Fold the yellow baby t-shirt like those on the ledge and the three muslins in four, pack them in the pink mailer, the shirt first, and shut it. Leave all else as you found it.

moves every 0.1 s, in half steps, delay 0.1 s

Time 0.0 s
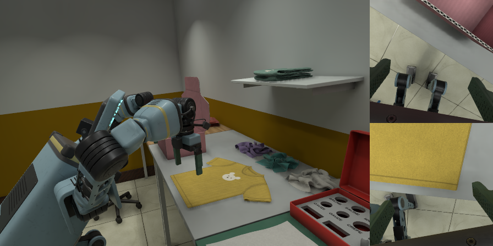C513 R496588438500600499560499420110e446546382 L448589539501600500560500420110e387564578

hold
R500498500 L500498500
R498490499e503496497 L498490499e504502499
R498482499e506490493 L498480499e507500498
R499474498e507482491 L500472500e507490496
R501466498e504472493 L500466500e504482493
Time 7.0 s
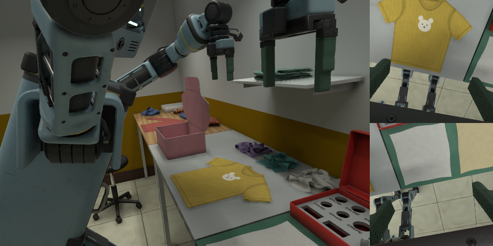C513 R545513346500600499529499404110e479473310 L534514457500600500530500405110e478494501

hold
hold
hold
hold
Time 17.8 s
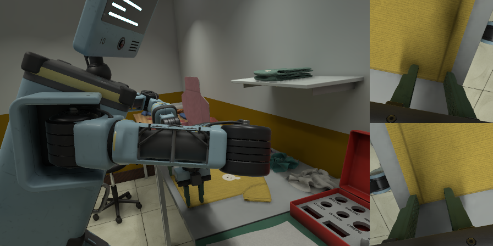C513 R498613425500600500596500529036e525540355 L481613484500600500404500471037e449538552

R499506502 L500508500
R499506502 L500506500
R500506500 L500506500500500500497
hold
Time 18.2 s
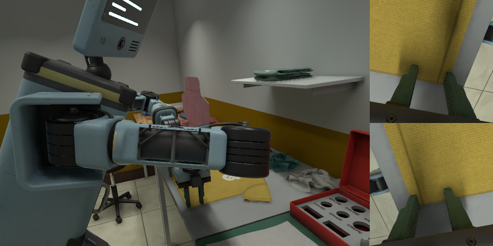C513 R498615426500600500596500529036e525541355 L481615484500600500404500471037e449539552

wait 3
R500502500
L500502500500500500503
hold
hold
L500502500500500500497
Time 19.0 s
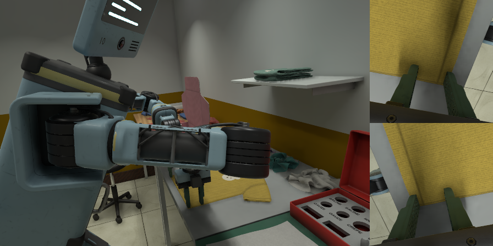C513 R498615425500600500596500529036e525541355 L481615484500600500404500471037e449539552

R500502500500500500490 L500502500500500500490
R504502501500500500490 L502502501
R506502502500500500490 L506502502500500500495
R506502502 L508502502
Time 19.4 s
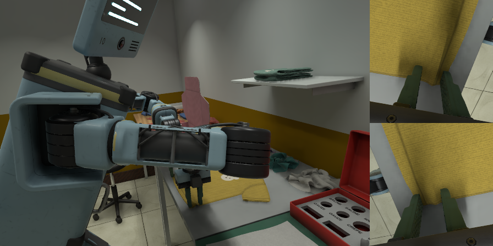C513 R498615426500600500596500529026e525541355 L481615484500600500404500471027e449539552

R506502502500500500490 L508502502500500500494
R508502502500500500490 L506502502
R508504502500500500496 L506502502500500500494
R508504500 L508502502
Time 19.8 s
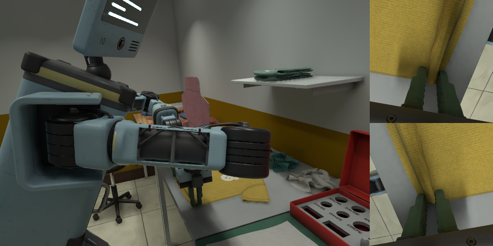C513 R500615426500600500596500529014e525541355 L482615484500600499404499471016e449539552

R506502500498500499495 L508502502500500500495
R508504502498500499495 L508502502502500501495
R510504503 L507502504
hold
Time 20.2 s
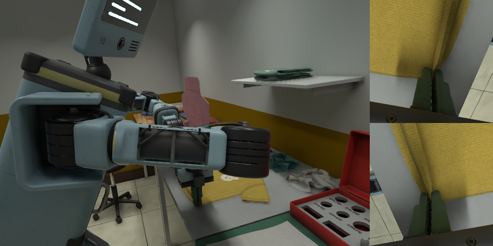C513 R501615426500600500596501529004e525541355 L483615485500600500404499471004e450539551

L502502501
hold
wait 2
R502496501 L502494501
R504488501 L502486501
